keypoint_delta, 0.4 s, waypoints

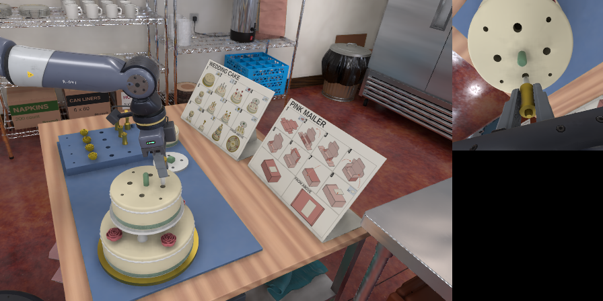R -108 465 636, 18 98 2, -10 0 99, 20. Base. Camera 1502, 5 53 84, 100 -9 0

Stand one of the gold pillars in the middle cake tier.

R500523500497499519501499480 B500500500
